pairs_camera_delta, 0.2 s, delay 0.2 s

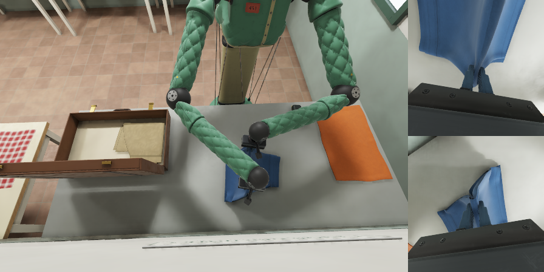R 213 254 931, 2 43 90, -99 -13 9, 13. L 245 71 1017, 2 43 90, -99 -13 9, 12. Base. Camera 1894, -2 -43 -90

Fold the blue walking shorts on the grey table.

R: position x=+1 y=-6 z=-13 grip=-5 | L: position x=-1 y=-7 z=-12 grip=-5 | base forward=+0 left=+0 turn_left=+0.0
